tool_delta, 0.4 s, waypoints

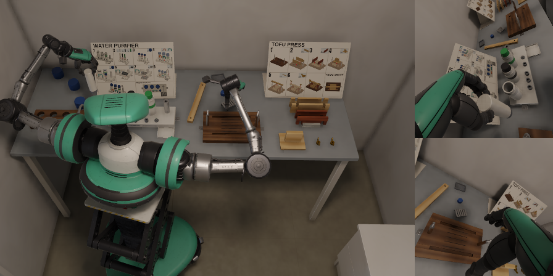R 112 1227 1124, 0 100 0, 28 0 96, 96, tips 15 -12 123, 21 106 124, 4 106 125, -13 107 122, -28 104 102. L -533 1223 1274, -1 100 -1, -90 -1 -43, 28, tips 15 -24 124, 24 -66 125, 7 -67 124, -10 -42 56, -22 -41 51. Base. Camera 1533, 1 80 59, 100 -1 0

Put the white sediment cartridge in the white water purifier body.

R500500500500500500500t500500500i500500500m500500500r500500500 L533418514500500524485t503472491i498515495m499512495r500500501l500500500 B500500500
